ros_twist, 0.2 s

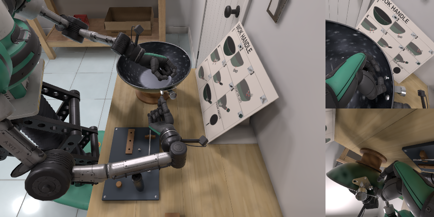R 463 -165 117, 8 90 43, -16 44 -89, 8, tips 15 30 124, 16 63 125, 6 44 75, -10 40 66, -21 39 59. L 521 -98 149, 26 -86 -43, -88 -40 27, 8, tips 17 -31 106, 18 -63 108, 6 -43 74, -10 -40 66, -22 -39 59. Base. Camera 341 -603 646, 17 60 -78, 96 -29 -1

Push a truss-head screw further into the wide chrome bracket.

right_twist: {linear: {x: 0.000, y: 0.000, z: 0.000}, angular: {x: 0.00, y: 0.00, z: 0.00}}
right_gripper: {position: 0.008}
right_thumb: {thumb_x: 0.000, thumb_y: 0.000, thumb_z: 0.000}
right_index: {index_x: 0.000, index_y: 0.000, index_z: 0.000}
right_middle: {middle_x: 0.000, middle_y: 0.000, middle_z: 0.000}
right_ring: {ring_x: 0.000, ring_y: 0.000, ring_z: 0.000}
right_little: {little_x: 0.000, little_y: 0.000, little_z: 0.000}
left_twist: {linear: {x: 0.003, y: -0.011, z: -0.007}, angular: {x: -0.02, y: 0.01, z: 0.00}}
left_gripper: {position: 0.008}
left_thumb: {thumb_x: 0.000, thumb_y: 0.000, thumb_z: 0.000}
left_index: {index_x: 0.000, index_y: 0.000, index_z: 0.000}
left_middle: {middle_x: 0.000, middle_y: 0.000, middle_z: 0.000}
left_ring: {ring_x: 0.000, ring_y: 0.000, ring_z: 0.000}
left_little: {little_x: 0.000, little_y: 0.000, little_z: 0.000}
cmd_vel: {linear: {x: 0.000, y: 0.000}, angular: {z: 0.00}}
